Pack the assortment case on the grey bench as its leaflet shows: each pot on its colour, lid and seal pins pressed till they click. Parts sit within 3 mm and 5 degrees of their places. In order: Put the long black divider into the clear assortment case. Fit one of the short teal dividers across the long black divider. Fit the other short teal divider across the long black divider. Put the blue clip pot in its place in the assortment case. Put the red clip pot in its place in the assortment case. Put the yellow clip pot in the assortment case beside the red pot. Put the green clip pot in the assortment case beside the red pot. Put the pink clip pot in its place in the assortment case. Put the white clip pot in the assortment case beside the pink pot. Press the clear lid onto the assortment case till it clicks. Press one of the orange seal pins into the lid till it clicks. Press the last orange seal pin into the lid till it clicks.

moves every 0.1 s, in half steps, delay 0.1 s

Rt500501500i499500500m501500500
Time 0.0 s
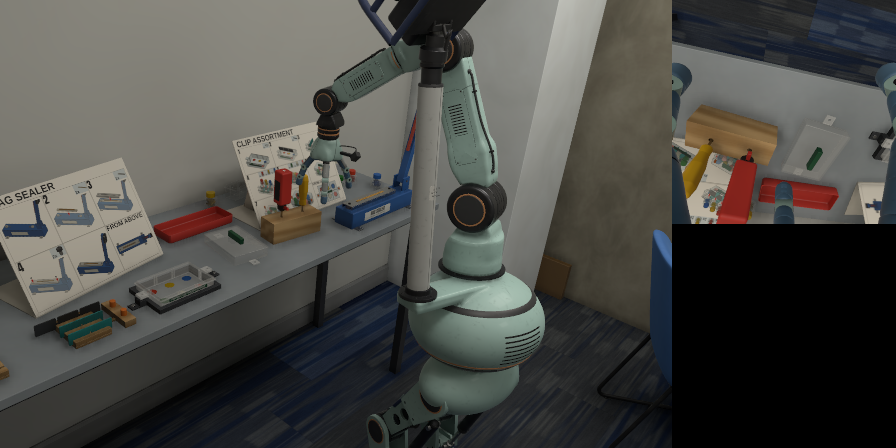C525 R504665666500600500415500448142t500418647i571541647m429541647e569558630

R507502506500506500500t500512500i490494500m510494500
R519508513500516500500
R537514526500530500500t500510499i491495499m509495499
R550520537500542500500t500507499i491495499m509495499
R561524544500550500500t500506500i490494500m510494500
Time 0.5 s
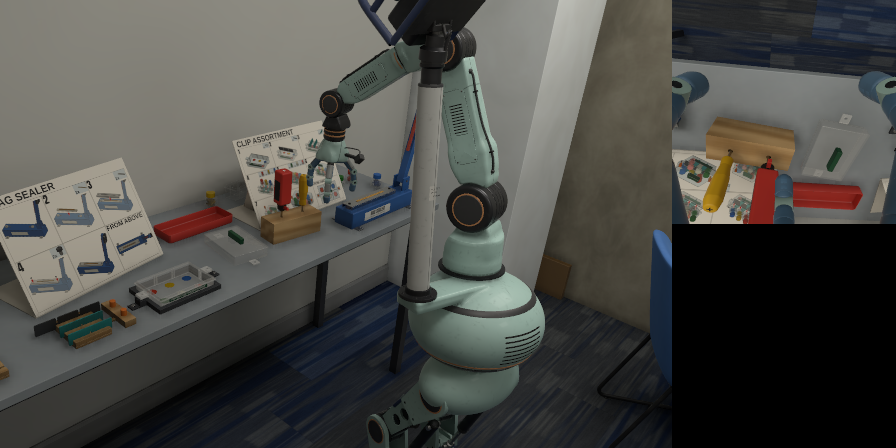C525 R511668671500600500406500467118t500433646i558533647m442533647e571558631

R568526548500556500500t500505500i490494500m510494500
R566526548500556500500t500506500i489494500m511494500
R559522544500550498500t500507500i490494500m510494500
R546518532500538498500t500508500i490494500m510494500
R532512522502528499500t500509500i490494500m510494500
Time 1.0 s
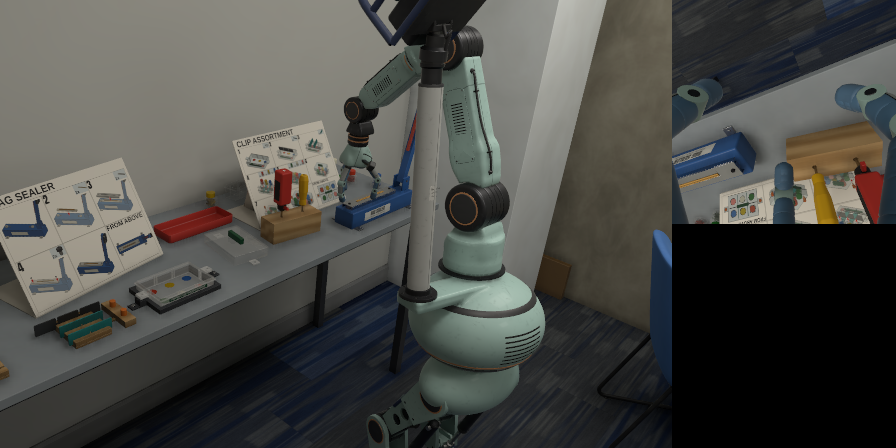C525 R527675683500600499401500513087t500443647i542524647m458524647e575558635

R519506513502516499500t500509500i490494500m510494500
Rt500509500i490494500m510494500
R500502500500500500500t500511500i490494500m511494500
Rt500512500i489494500m511494500
R500500500t500512500i490494500m510494500
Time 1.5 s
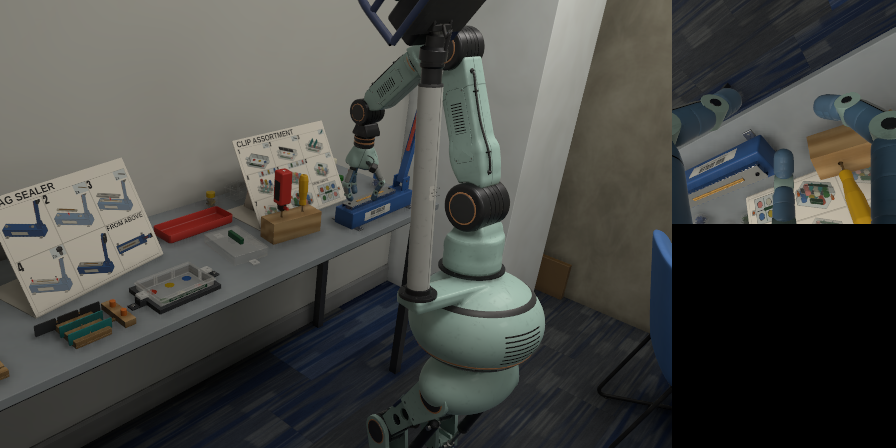C525 R530676685500600500402500520052t500459647i527515647m474515647e575558635

Rt500512500i495497500m505497500
Rt500512500i496498500m504498500 B501500503
Rt500502500i496498499m504498499 B502501508
Rt500511496i483490492m517490492 B504501513
Rt500503499i497498499m503498499 B507501519
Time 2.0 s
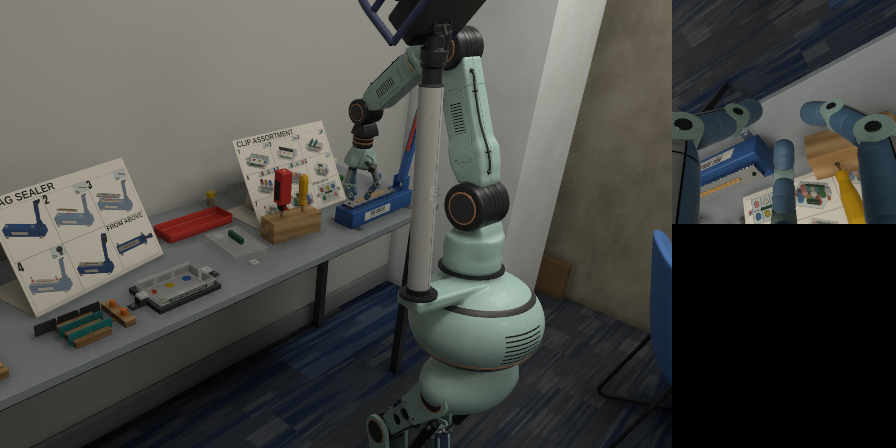C525 R528675684500600500402500518026t500473646i516509645m484509645e574558636

Rt500513496i488493494m512493494 B509502525
Rt500499502i508505504m491505504 B510502531
Rt500498502 B512503537
B514503542
B515504546
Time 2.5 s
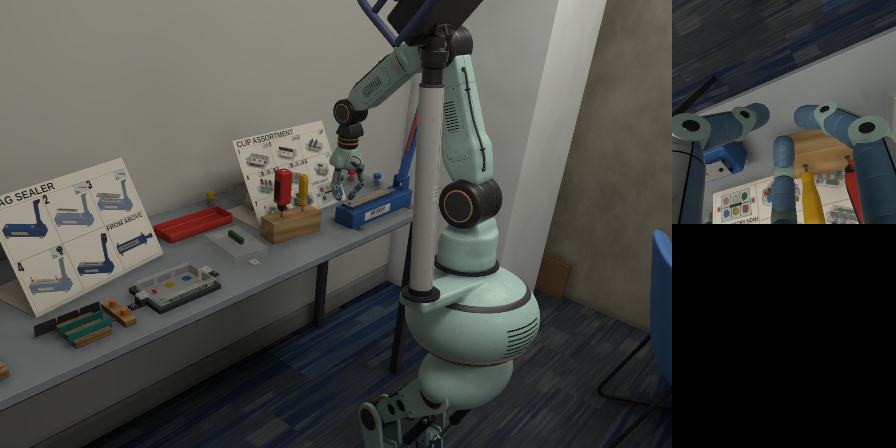C525 R515675679500600500400500505027t500477646i518510646m481511646e567558637

Ri502501500 B517504551
B518505556
B520505561
B521505564
B522506568
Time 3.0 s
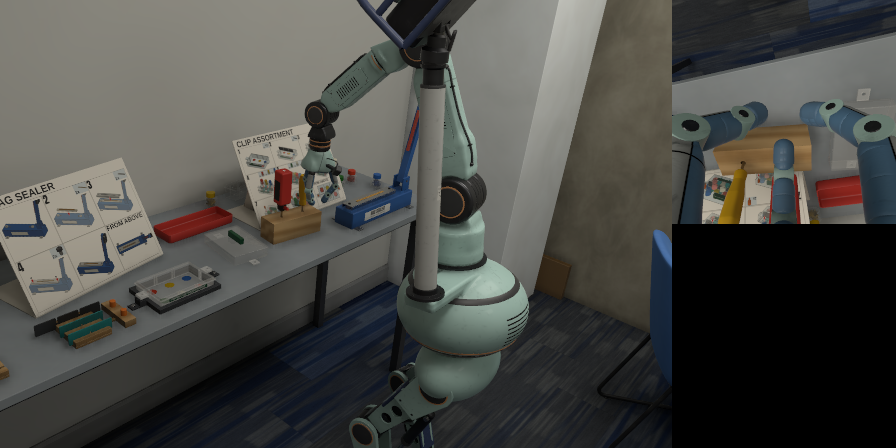C525 R494675667500600500401500484030t500477646i520511646m480511647e554558637

B523507572
B525507575
B526507578
B526507580
B526507583
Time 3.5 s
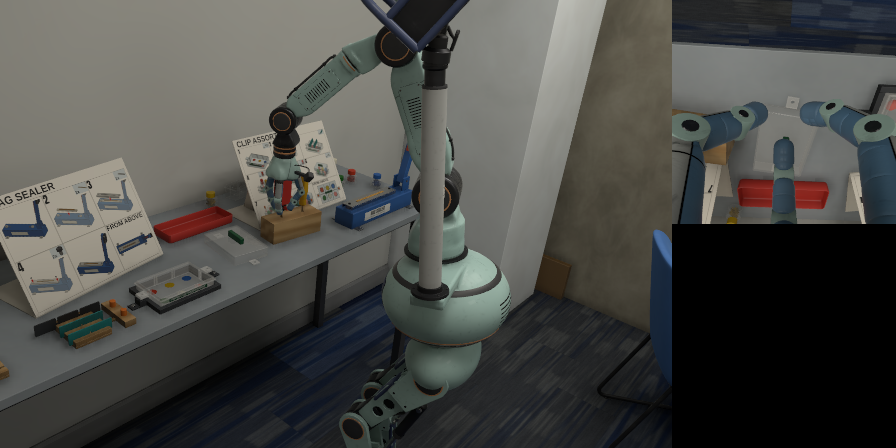C525 R472675645500600500410500456030t500477646i520511646m480511647e538558633

B527508583
B528508585
B527508584
B527508584
B527508584
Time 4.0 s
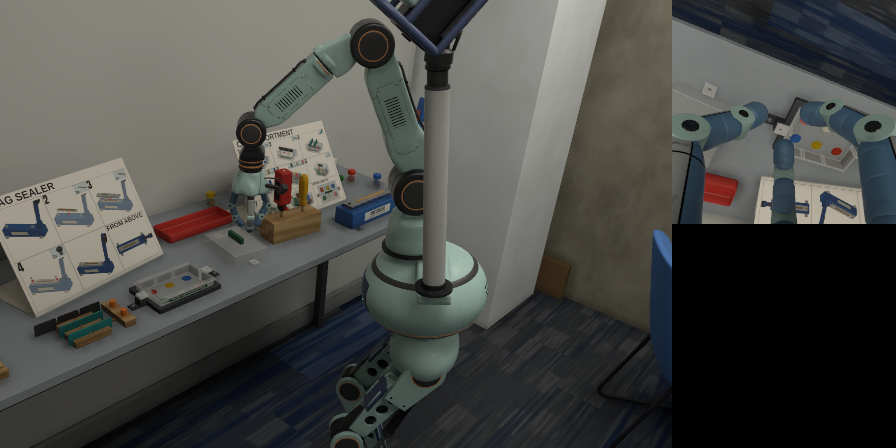C525 R455675614500600500429500430030t500477646i520511646m480511647e522558624

B527507584
B527507584
B527507582
B527508581
B525507578
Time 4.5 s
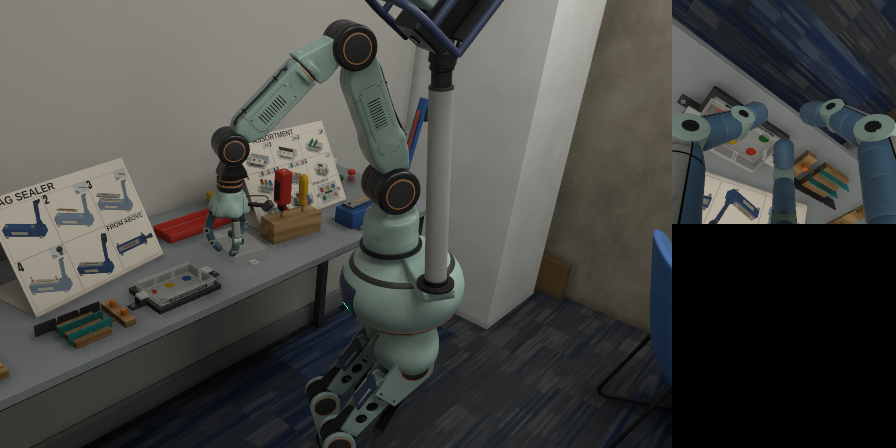C525 R450675579500600500454500411030t500477646i520511646m480511647e510558610

B524507576
B524507574
B523506571
B522505567
B521505563
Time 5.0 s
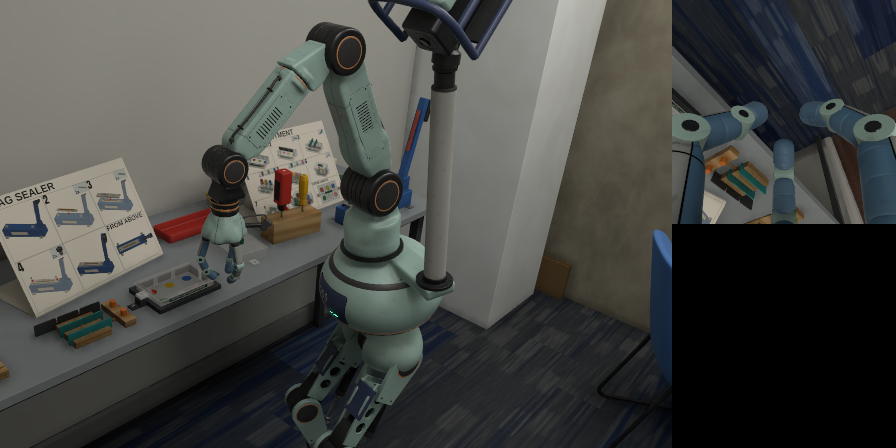C525 R454675550500600500480500402030t500477646i520511646m480511647e503558595

B519505558
B518505554
B516504549
B514503545
B512503539
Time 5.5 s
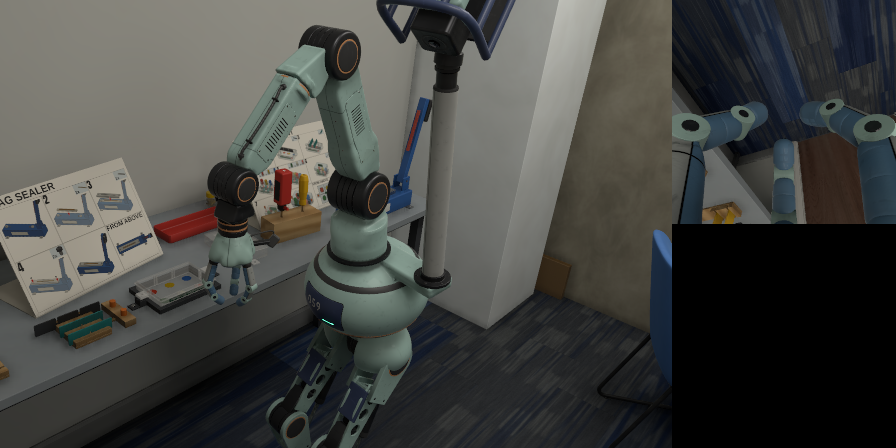C525 R462676529500600500500500400030t500477646i520511646m480511647e501558584

B511503534
B509502528
B508501522
B506501516
B503501510
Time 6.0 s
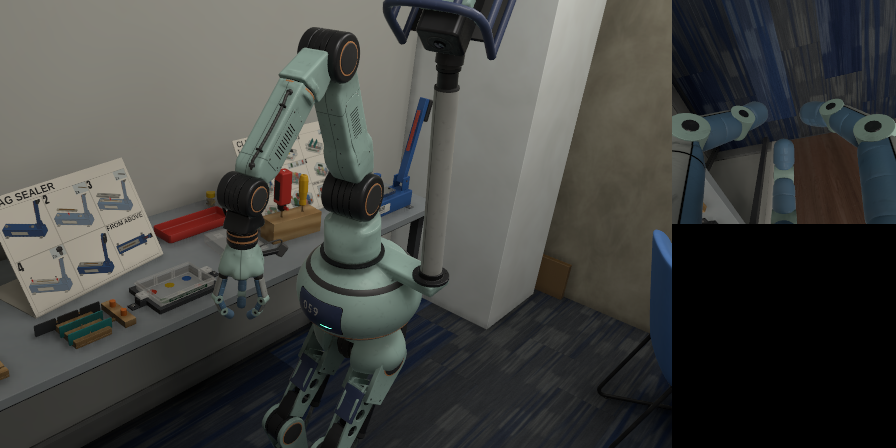C525 R467675520500600500510500400030t500477646i520511646m480511647e501558578

B501501504
hold
hold
hold
R484502508500512500500
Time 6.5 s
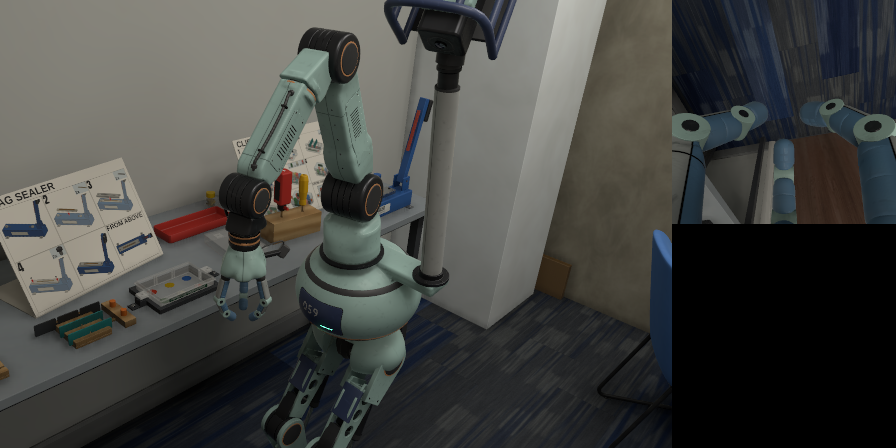C525 R468675519500600500511500401030t500477646i520511646m480511647e501558577

R465504516500526500500
R440506524500542500500
R424506532500554500500
R412508538500560500500
R407508543500564500500
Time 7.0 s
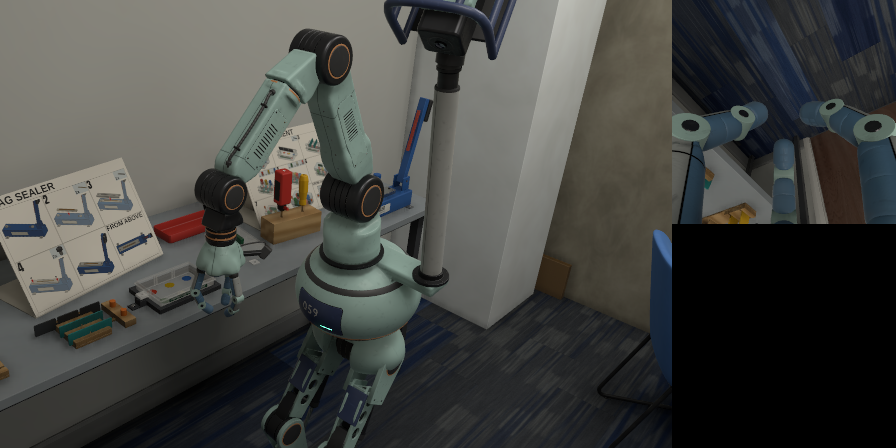C525 R451677526501600500470500405030t500477646i520511646m480511647e495559577

R407508543501566502500
R407508543501566502500
R407510541502566500500
R407510541500566500500
R407508543500566502500
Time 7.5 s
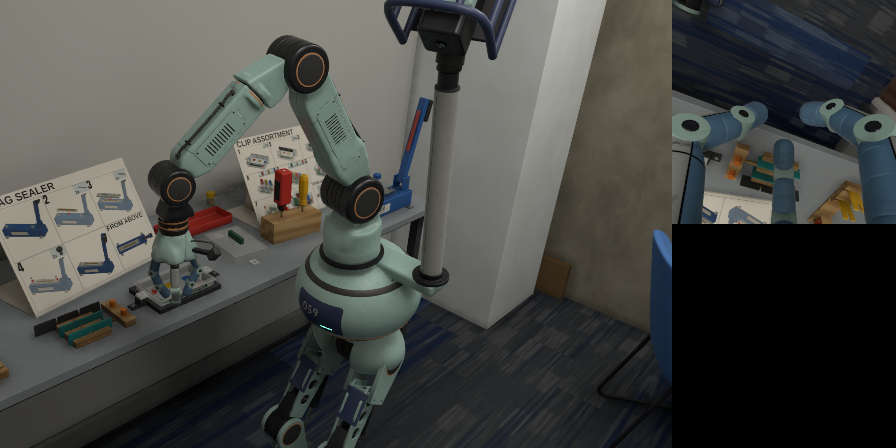C525 R428679536501600500423501436030t500477646i520511646m480511647e485563576

R407508541501566502500
R405508540501566502500
R407510541501566502500
R407508541500566502500
R407508541500564502500
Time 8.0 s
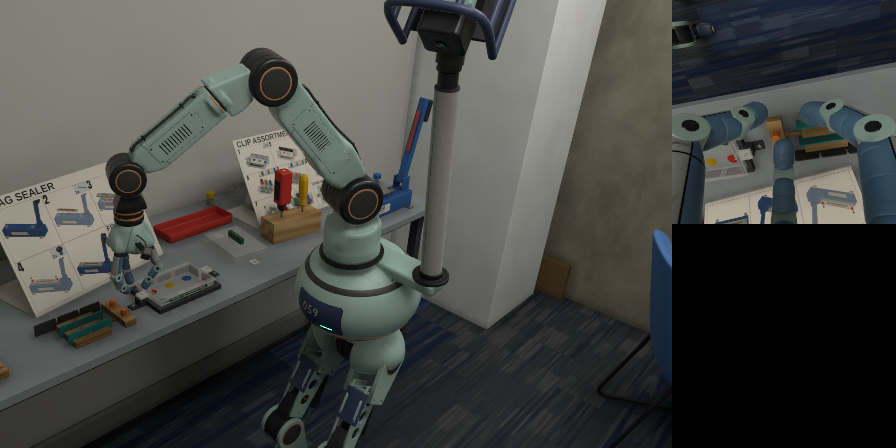C525 R400681549500600500400500500030t500477646i520511646m480511647e467573578

R407508541502564500500
R409510541502566500500
R414510538500562502500
R423508534500554502500
R444506525501540502500
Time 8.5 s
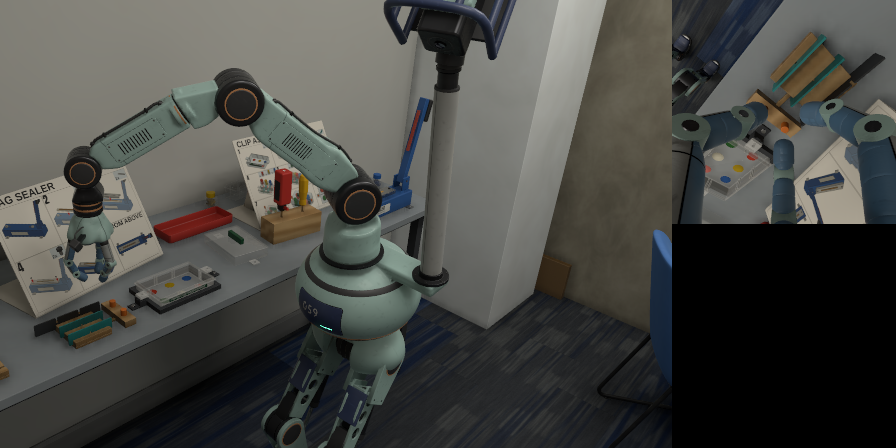C525 R376684559501600500417501555030t500477646i520511646m480511647e452586581

R463504515501526502500
R482502508500512502500
R495500503500504502500
hold
hold
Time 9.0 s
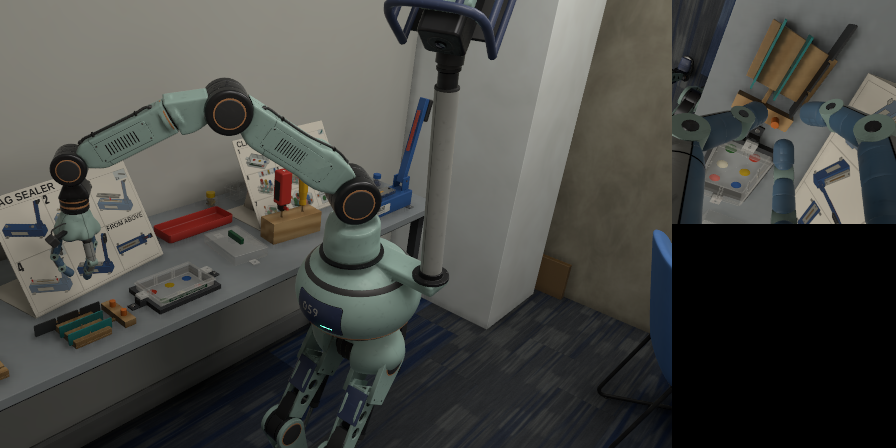C525 R371684562500600500424500565030t500477646i520511646m480511647e449590582

R488514497
R475532494
R461552492
R449566491
R443576490500502500500
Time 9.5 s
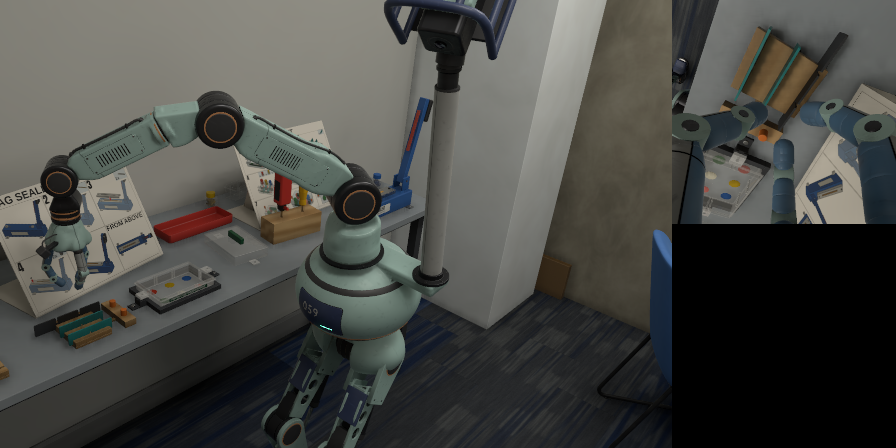C525 R363694560500600500424500565030t500477646i520511646m480511647e442602581

R441578489
R449568491
R460554494
R478538497
R490526498
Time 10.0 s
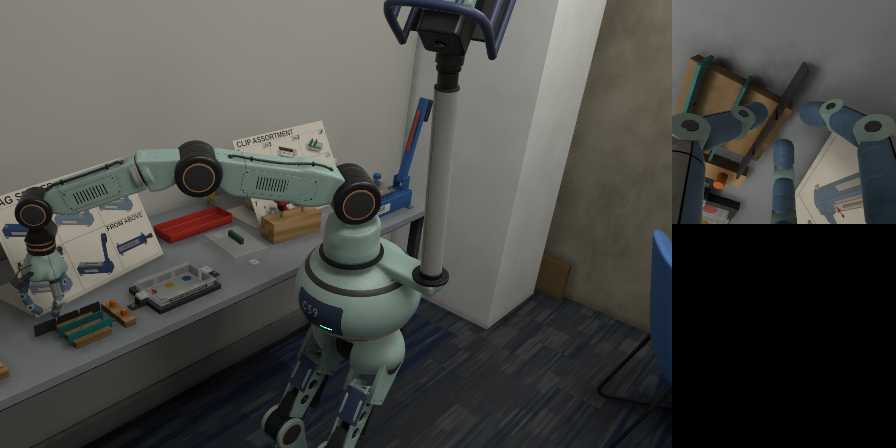C525 R351711558501600500425500566030t500477646i520511646m480511647e433628580

R496514499
hold
hold
hold
R500510500t500505500i496498500m505498500
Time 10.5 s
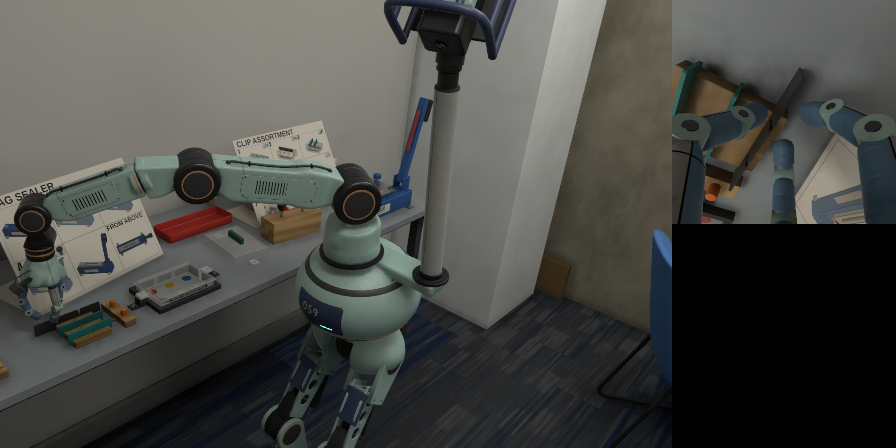C525 R351712558500600500425500566030t500477646i520511646m480511647e432630580

R502520500500502500500
R502524500t500505500i496498500m505497500
R500518500t500505500i496498500m505497500
R498510500t500504500i496498500m505497500
Rt500505500i496497500m505497500
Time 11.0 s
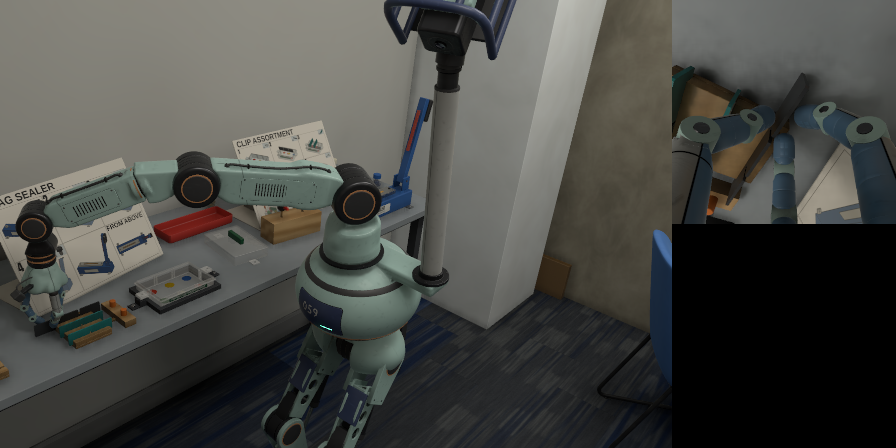C525 R351717558500600500425500566015t500485646i514509647m487508647e432633580

Rt500505500i496497500m505497499
Rt500505500i496497500m505497499
Rt500505500i496498500m505497500
Rt500499500i495498500
Rt500501499i499499499
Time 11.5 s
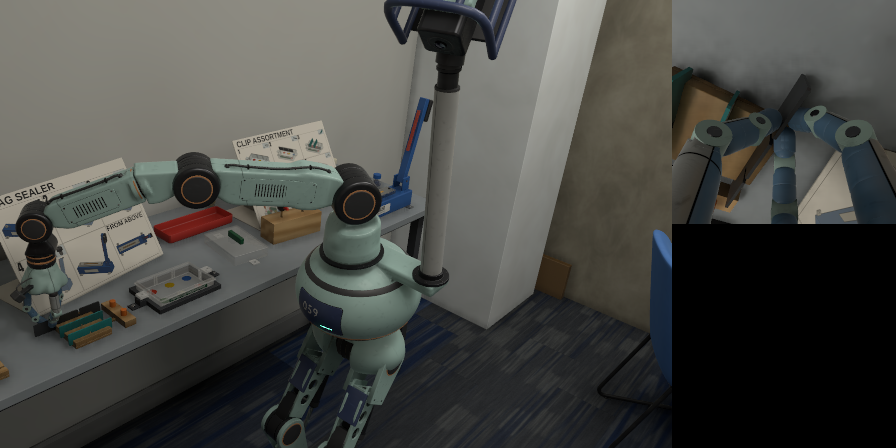C525 R351717558500600500425500566005t500489647i509506647m493505648e432633580

Rt500508496i493495496m507495495
Rt500514494i487492491m514491490
Rt500517491i482489487m518489486
Ri483490488
R500500500t500516491
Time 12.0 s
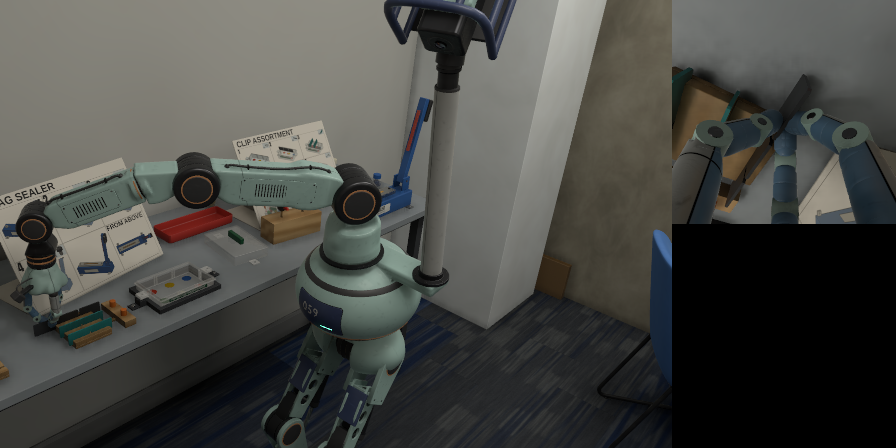C525 R351717558500600500425500566000t500491647i507504645m495504646e432633580

R500496500
R500480500
R501466502
R512464511
R525472525500498500500
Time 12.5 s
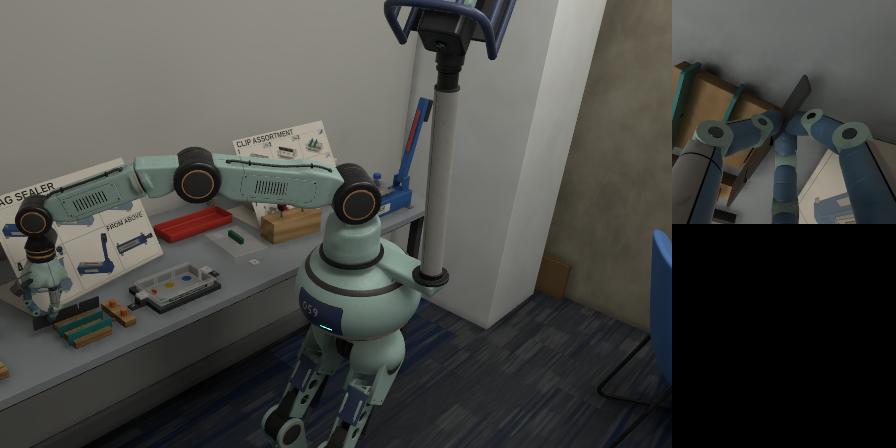C525 R352712559500600500425500566000t500491646i506505645m495505646e433626580

R547478545
R567484562500496498500
R581490572
R588494578502498499500
R589494580
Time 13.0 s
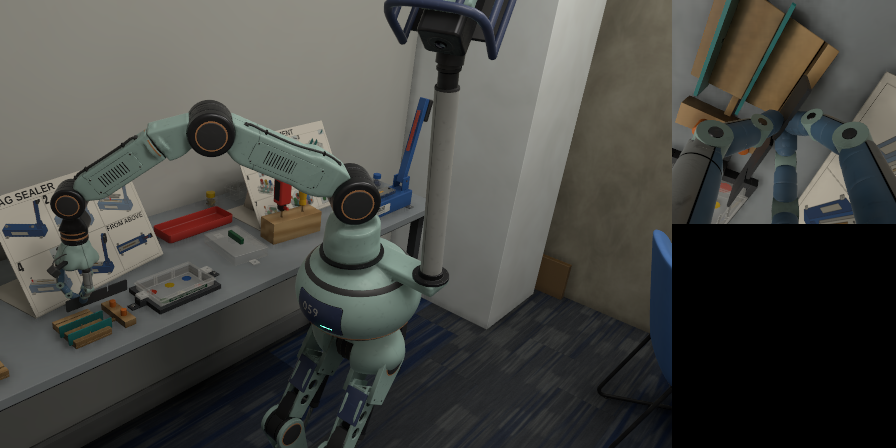C525 R370708575499600500423499564000t500491646i506505645m495505646e442598587

R587494580503500497500
R589494580
R589492580503502497500
R584490577
R578490569503502497500
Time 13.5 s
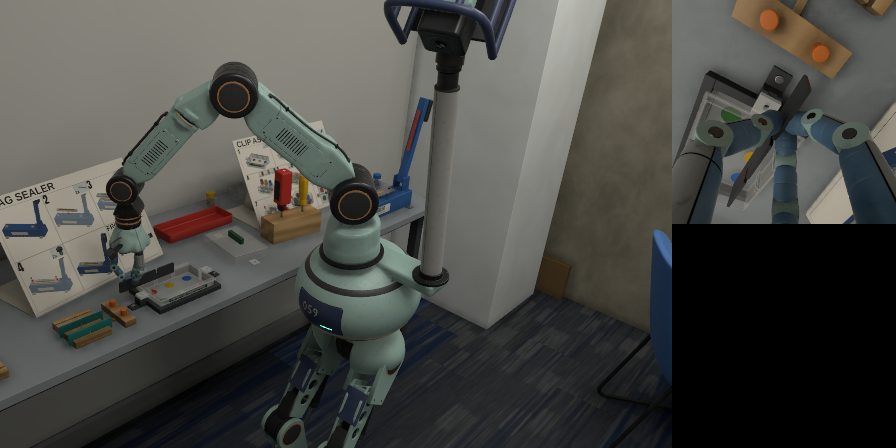C525 R394706597500600502424499565000t500491646i506505645m495505646e453581595

R561494554
R544498540501502496500
R522510520
R507518506
R502516500
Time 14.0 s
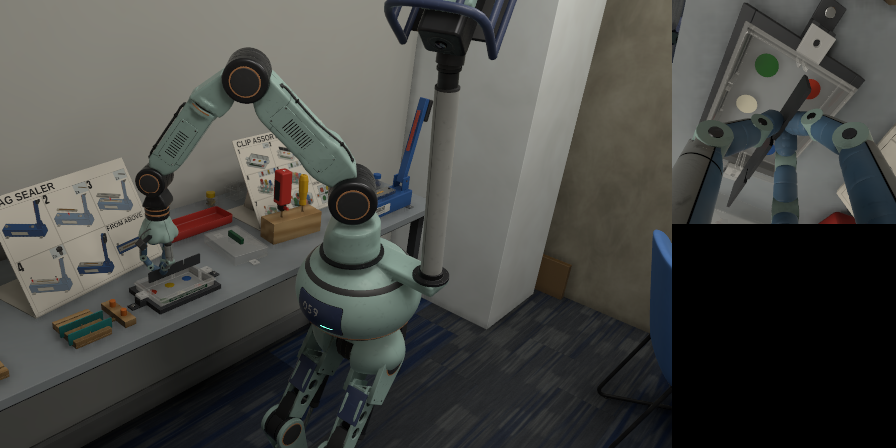C525 R404707606502600502425500566000t500491646i506505645m495505646e456577599

R500506500
hold
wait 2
R500500500500502498500
R498500500501502496500
R498506500501502496500
